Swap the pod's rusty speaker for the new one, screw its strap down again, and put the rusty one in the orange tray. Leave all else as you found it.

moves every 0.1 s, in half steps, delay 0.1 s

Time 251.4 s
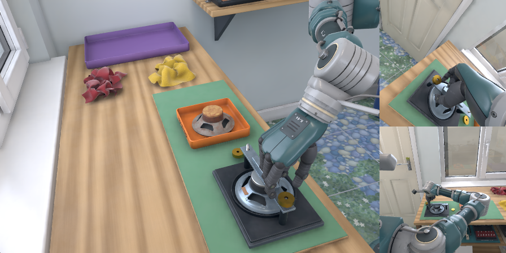C537 R534609349500600500410500456022t515521625i515573626m507543574r490540566l478539559e580563440

R494500454
R525498455
R524498447i500501500
R530498461t506504500e493496475
R557498500t506508500e504494518
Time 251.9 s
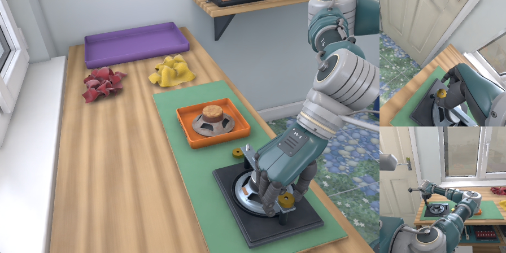C537 R532609338500600500410500456027t513516625i515572626m507543574r490540566l478539559e576563429

R554498534t502504500
R511500541t500501500
R479500541
R480502551t499499500
R473502541i499495499
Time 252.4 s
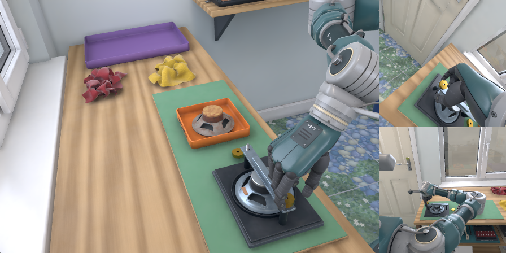C537 R537609344500600500410500455024t516522625i516579626m507543574r490540566l478539559e578563436

R446500499i500491499
R448498465i500497500
R494500454
R525498455i500501500e490496469
R524498447e488494461
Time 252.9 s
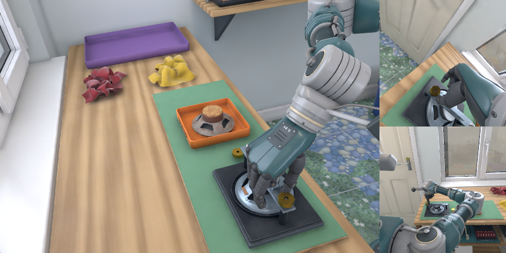C537 R530609343500600500410500456023t510519625i515572626m507543574r490540566l478539559e577563433

R530498461t507504500
R559500499t507508499
R556500534t502504499
R509498542t500501500
R478500542t498499500
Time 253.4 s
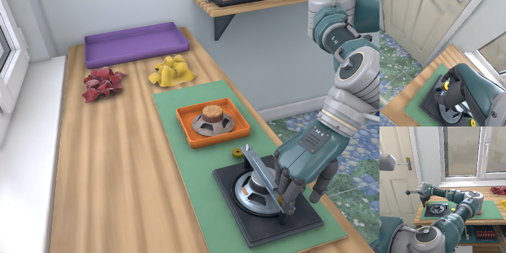C537 R540609341500600500410500456021t517522624i515572625m507543574r490540566l478539559e577563433

R480502551
R473502541i498495499
R446500499i499491499e492496479
R450498464i500497500e482494453
R494498454e486496460
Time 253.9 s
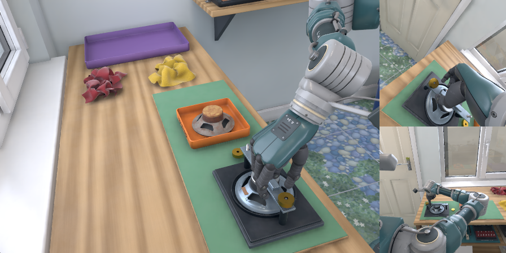C537 R529609347500600500410500456021t515521624i514572625m507543574r490540566l478539559e579563438

R524498458
R522498448
R530500460t507504500
R559500499t507508500
R556500534
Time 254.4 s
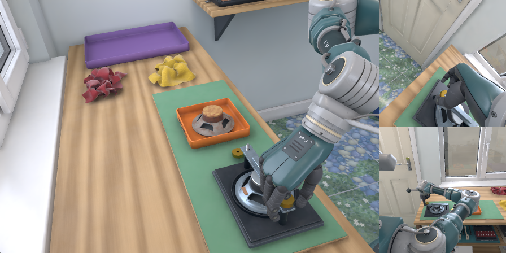C537 R535609337500600500410500456023t515520624i515572625m507543574r490540566l478539559e576563428

R511498541t500501500
R477498540e510494531
R475500549i499500500e513494538
R486502551t499499500i499496499e513494538
Ri499493499
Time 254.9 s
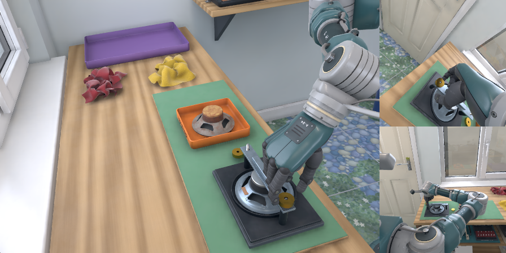C537 R536609348500600500410500456023t516522624i515576626m507543574r490540566l478539559e579562438

R502498504i500497499
Ri500499500
Ri500501500
hold
R496498497
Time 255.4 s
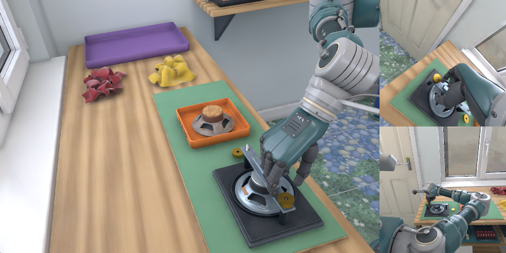C537 R536609350500600500410500456022t515521624i515572625m507543574r490540566l478539559e580562441

R466498480
R444498465
R473500457
R517500461
R529498453
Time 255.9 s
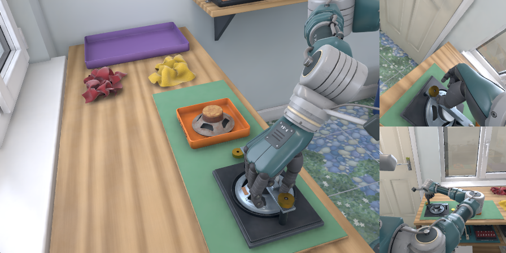C537 R529609344500600500410501456023t511520624i515573625m507543574r490540566l478539559e577562434

R524498447t506502500
R544500477t507507500e498500492
R565500520t504508500e510498535
R536498543t500502500e513498547
R488498541
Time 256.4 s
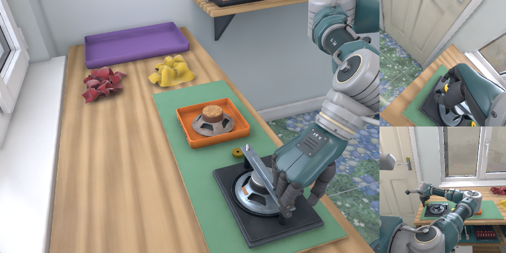C537 R540609340500600500410500456020t516522624i515573625m507543574r490540566l478539559e577562431

R476500542t499499500
R481502553i499497500
R464500521i499493500
R441498477i500493500
R467500454i500499500
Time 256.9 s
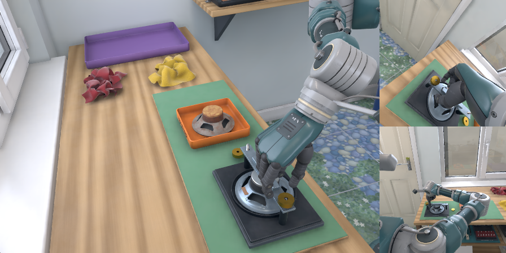C537 R532609348500600500410500456021t515522624i515572626m507543574r490540566l478539559e580563439

R514500456e489498468
R527496454e490494469
R522496448t506502500
R543498478t508506500
R564500519t505508500
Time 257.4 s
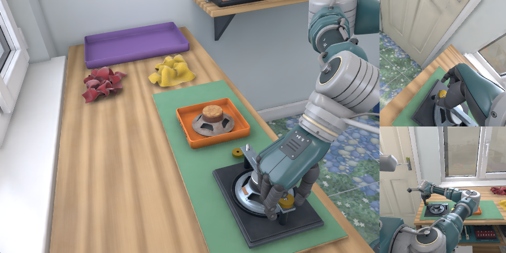C537 R533609337500600500410500456024t514519625i515572626m507543574r490540566l478539559e576562428

R536500543t501502500
R490500540t499500500
R477500544
R480500551
R462500522t499499500i499493499e502490508
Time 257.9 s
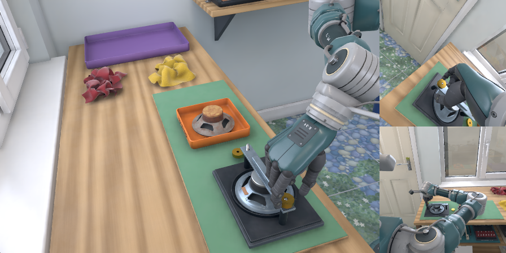C537 R536609346500600500410500456024t516522624i515579626m507543574r490540566l478539559e579563437

R441500477i500494499
R468500455i500499500
R514500456
R527498454
R520498449t506502500
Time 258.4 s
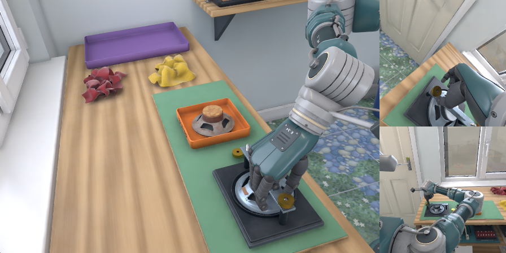C537 R531609342500600500410500456025t510518624i515572626m507543574r490540566l478539559e577562433

R533498476t507506500
R547500520t505508499
R527500558t501502500
R489498565t499500500e518492558
R459500535
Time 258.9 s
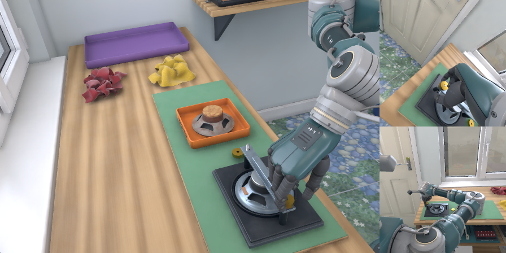C537 R537609344500600499410499456023t517522624i515577626m507543574r490540566l478539559e578563434

R455500494i500494499
R486500451
R520498435
R547498463
R548498504t504505500i500501500
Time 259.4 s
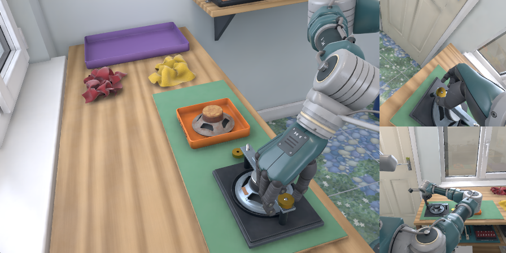C537 R533609339500600500410500456024t513518625i515572625m507543574r490540566l478539559e577562431

R518500547
R483500559e517496550
R459502535i499498500e506494517
R455500494i500494500e493498481
R484498452i500498500e484502452
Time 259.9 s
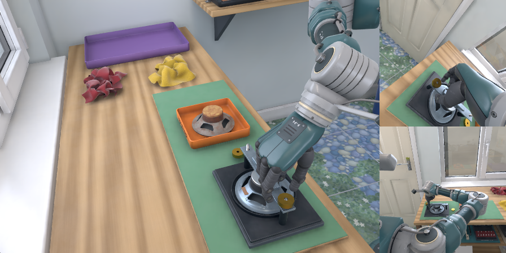C537 R532610347500600500410500456022t515522625i515573625m507543574r490540566l478539559e579562438

R521498437e484502448
R547498463t502501500e494502478
R549498501t505505500e504502514
R517500545t501502500e514498549
R485500558
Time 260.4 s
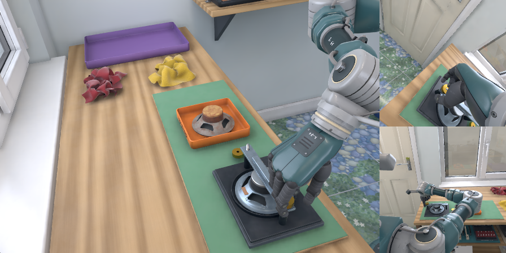C537 R538610340500600500410500456021t515521625i515572625m507543574r490540566l478539559e577562432

R476500524t499500500
R490500483
R499500470
hold
hold
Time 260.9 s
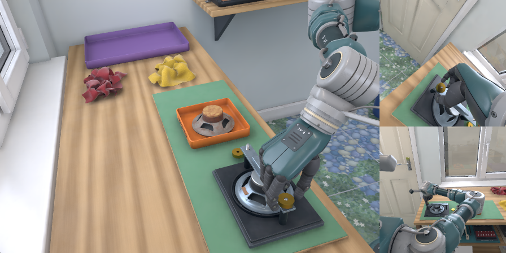C537 R534610342500600500410500456021t515522625i515572625m507543574r490540566l478539559e577562434

hold
hold
R501482497
R501468502
R497466517500502500500
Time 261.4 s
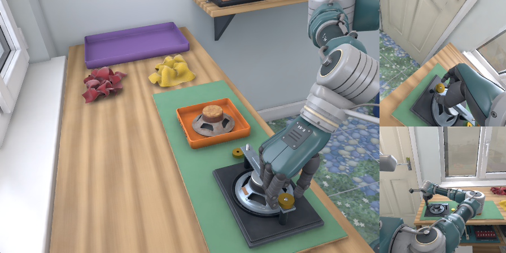C537 R534607343500600500410500456021t515522625i515572625m507543574r490540566l478539559e577562434

R490478540500504500500
R483486563500506500500
R479492578500506500500e525494557
R475498589500508500500e530494563
R473502597500508500500e536498567
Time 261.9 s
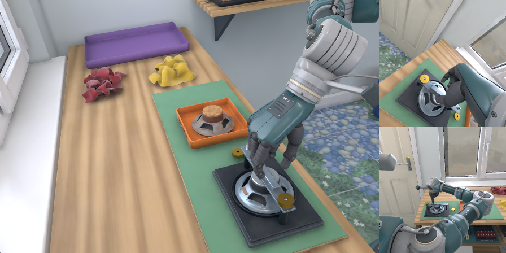C537 R530603358500600500408500460021t515522625i515572625m507543574r490540566l478539559e581559443

R472510600502508499500e536500563
R473514597501510502500
R475526592501510502500
R477532582500508500500
R482544566500506500500
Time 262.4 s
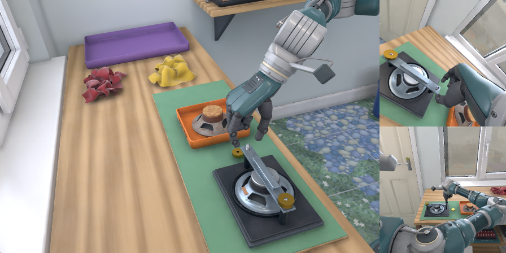C537 R523607383500600500405500468021t515522625i515572625m507543574r490540566l478539559e591560459

R487548548500506500500
R495546527502506499500
R499536512
R501520502
hold
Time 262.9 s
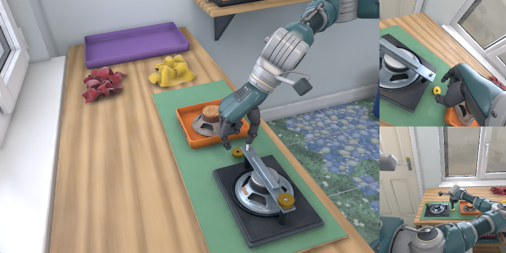C537 R520619393501600500404501472021t515522625i515572625m507543574r490540566l478539559e595564464

R502500499
hold
R502502499
R503516501
R504532505499500503500e504504503
R504534505e503508501
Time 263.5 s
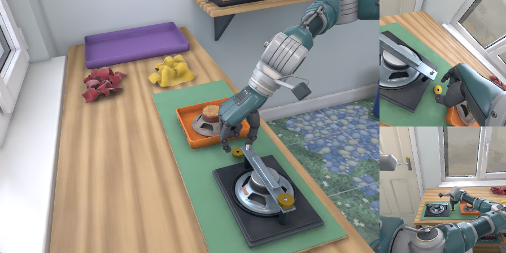C537 R520622393500600500404500472021t515522625i515572625m507543574r490540566l478539559e595565464

R503526501
R502514499
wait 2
Rt500504500i500497500
Rt500506500i500495500
Ri500495500
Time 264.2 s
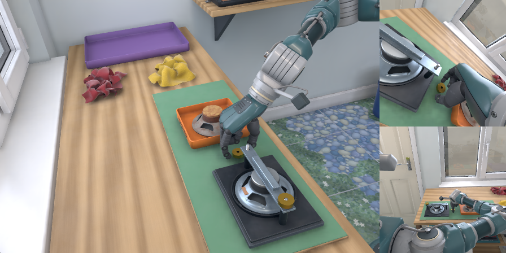C537 R520626394499600500404499472021t515522625i515572625m507543574r490540566l478539559e596567464

Rt500506500i500495500
Rt500505500i500495500
Rt500504499i500496499
Rt501512497i501489497m500501498r500501498l501501498
R502500499t502519493i503481493m500500497r500500497
R502496499t502522493i503479493m500500497l501501497
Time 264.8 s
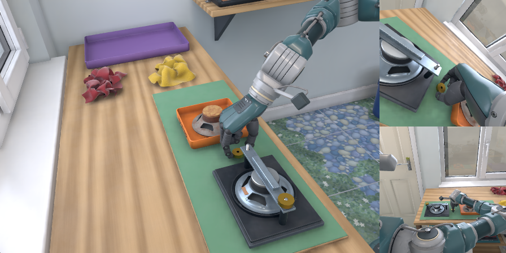C537 R520626394499600500404499472012t515528625i515567625m507543573r490540566l478539559e596566464

R502482499t502522493i503479493m500500497r500500497
R503464496t501515496i502486496m500500497r500500497l500500498
R504444494t501509498i502491498m500500497l500500498
R506432489m500500497r500500497l500500498
R507426477502502499500m500500497l500501498
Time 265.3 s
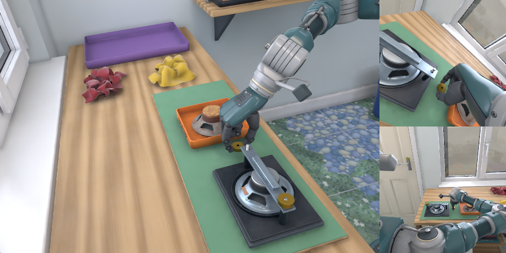C537 R520620393499600500404499472011t515529624i515566625m507544568r490540561l479540555e596564465

R512430464m500500497r500501497l500501498
R514442454e479476479
R514460454m500501498r500501498l500501498
R512484459
R509502467
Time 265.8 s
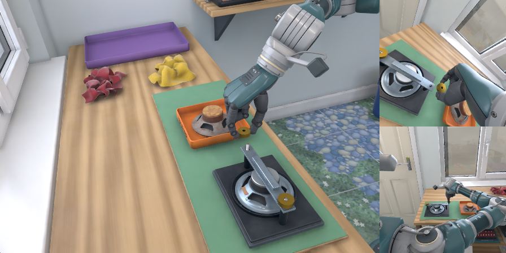C537 R522604384500600500404500473011t515529624i516566625m507544564r490541558l478541552e591559461

R507506481m500501499r500501499l500500499
hold
hold
Rr500501499
hold
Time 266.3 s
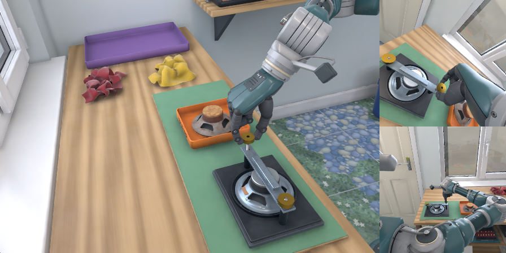C537 R524605380500600500404500473012t515529624i516566625m507545563r490542556l478542551e590559458

R503498496
R505498496
R505500496
R503504496
R501506497
R502506499
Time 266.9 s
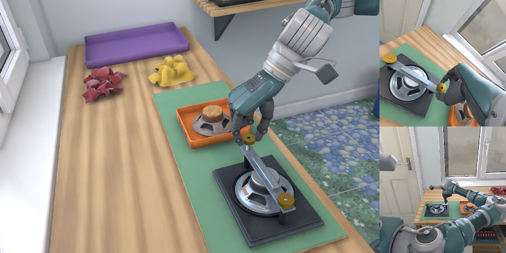C537 R524605380500600500404500473012t515529624i516566625m507545563r490543556l478542551e590559458

R504504498
R504504498
R502506499
R502506499
R502506499
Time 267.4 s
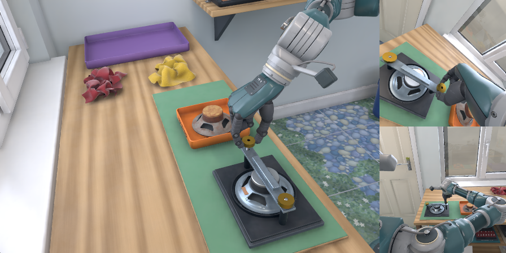C537 R524607380500600500404500473012t515529624i516566625m507545563r490543556l478542551e590560458

R502504499
R502504499
R503504496
R503504496
R502504499
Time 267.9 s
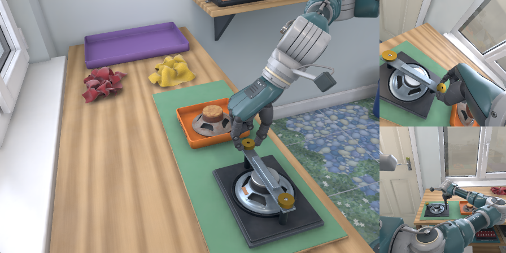C537 R524609380500600500404500473012t515529624i516566625m507545563r490543556l478542551e590561458

R502502499
hold
Rt502512497i501488497
Rt502514496i501486496
Rt501511497i501489497
Rt500504499i500496499
Rt500499500i501501500
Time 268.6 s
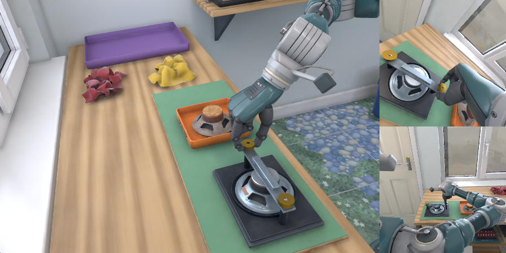C537 R524609380500600500404500473011t515529624i515565625m507545563r490543556l478542551e590561458

Rt500498500i501502500
Rt500498500i501502500
Rt500497500i500502500
Rt500494500i500505500m500499502r500499501l500499501
Ri499505500m500499505r500497503
Ri499503500m500498507r500498506l501498505
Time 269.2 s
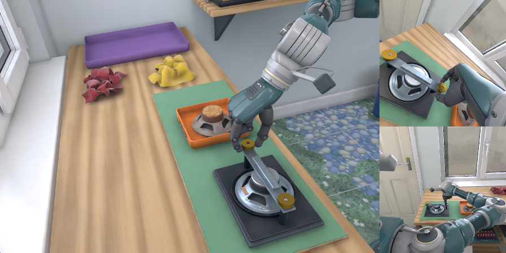C537 R524609380500600500404500473017t515525624i516569625m507545563r490542556l478541551e590561458

Rm499499507l501499504
R502498495m499500506l501498504
R504496480498500501500r500500502l501499503
R507494468r500500502
R525496477m500500502r500500502
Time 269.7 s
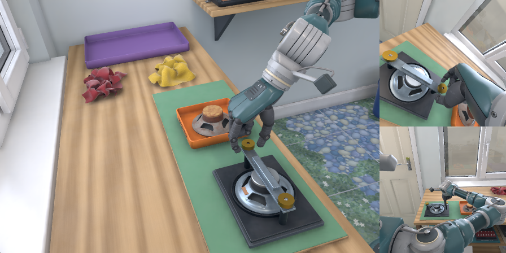C537 R524609378500600500404500473022t515521624i515573625m506544573r490540562l479539556e589561457

R539498499m500500501r500500502l500500502
R520500524r500500502e519496526
R489500538r500500502e518494525
R485500547e523494529
R490502553502500499500
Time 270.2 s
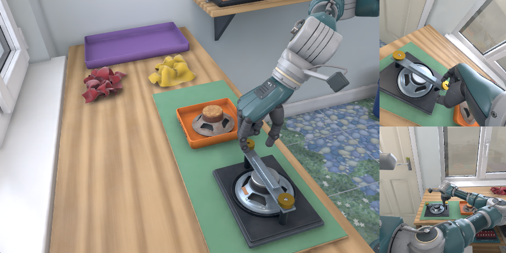C537 R527608379499600499404499472023t515521624i516574626m506543574r490540565l479538559e591561459

R466500527i499494499
R440500491
R465498463
R510498456i500500501
R520496449
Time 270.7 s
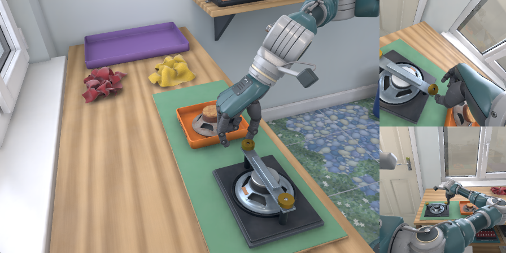C537 R518609383500600500404500472022t513521624i515572625m506543574r490540566l479539559e590561458

R514496445t506502500e479500470
R537498471t507506500i500499500e496494497
R568500508t504507499
R543498535t500502500
R498498543t499500500
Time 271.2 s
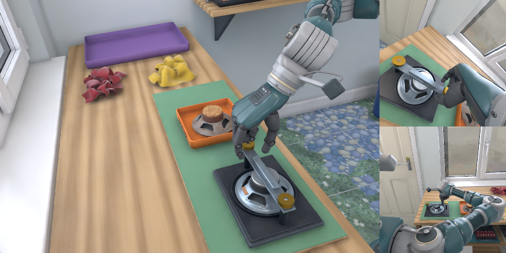C537 R527609375500600500404500472022t516521624i515573626m506543574r490540566l479539559e589561457

R485500547
R489502556
R467502529i498493498
R438498490i500492498
R460498461i500498499
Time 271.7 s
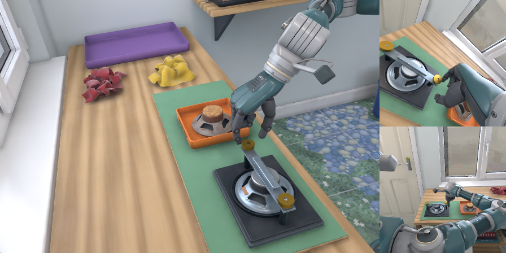C537 R524609387499600500404499472022t516522624i515573626m506543574r490540566l479538559e594561463

R507500455i500501500e482496475
R521498450i500501501
R514498445
R537498470t507505500
R568498508t504506500
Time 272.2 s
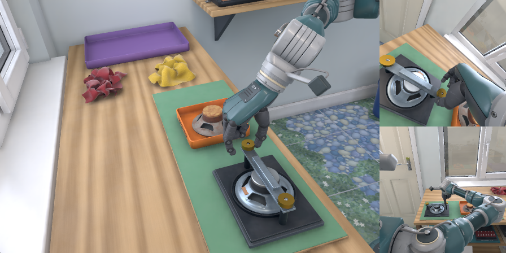C537 R521609376500600500404500472026t513517625i515572625m506543574r490540566l479539559e587561454

R543498535t501502500
R498500543t499500500
R485502547
R489502556
R465502530i499493499e502492504
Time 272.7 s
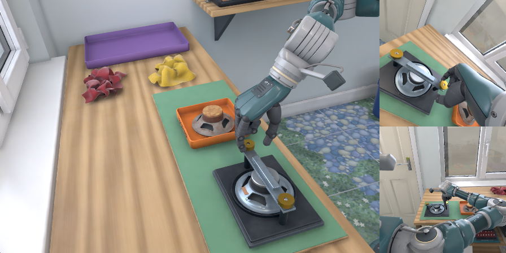C537 R527609381499600499404499471024t516522624i516578626m506544574r490540566l479539559e592561461

R438500490i500493499
R462498461i500498500
R507498455i500501500
R518496449i500501500
R514496445
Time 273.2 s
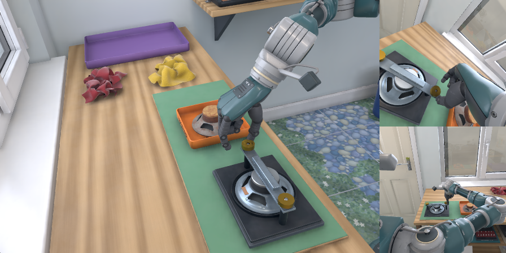C537 R519609381500600500404500472024t510519624i515572625m506543574r490540566l479539559e589561457

R539498471t507506500
R568500508t504507499
R543498535t501502500e529494542
R495498542t499500500
R485500547
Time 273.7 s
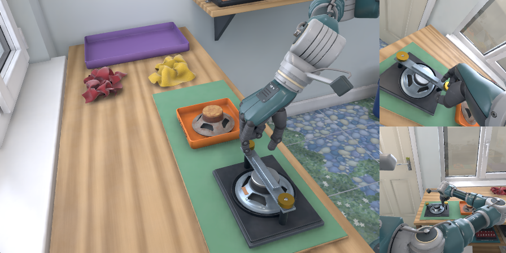C537 R529609378499600500404499472021t517522624i515573625m506544574r490540566l479539559e590561459

R491502555
R467500529i498493499
R438498490i500492499
R460500461i500498500
R507500455
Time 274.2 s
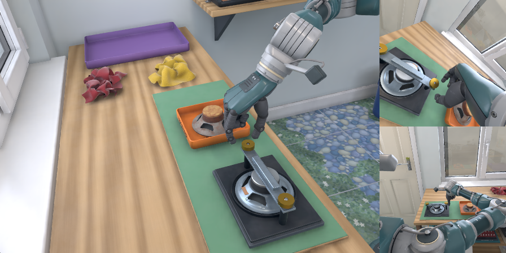C537 R520609385500600499404500472021t515522624i515572625m506543574r490540566l479539559e591561460

R521498450e481496474
R514498445t506502500
R537498471t507506500
R566498509
R543498535t500501500
